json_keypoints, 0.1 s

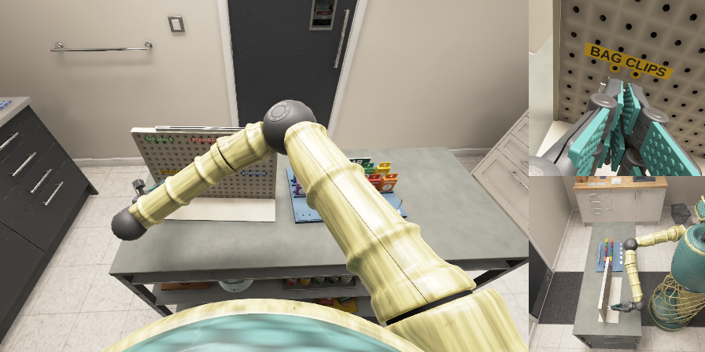R 668 370 159, 91 1 -42, 1 -100 0, 3. Base. Camera 131 3 798, 69 2 -73, 3 -100 0
{"arm": {"points": [559.0, 368.2, 209.0, 667.8, 381.2, 158.9, 668.1, 357.9, 158.9]}, "base": [0.0, 0.0, 0.000]}

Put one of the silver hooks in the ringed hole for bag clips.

{"arm": {"points": [562.2, 367.2, 210.8, 671.2, 377.7, 160.6, 671.3, 357.7, 160.7]}, "base": [0.1, 0.0, 0.000]}
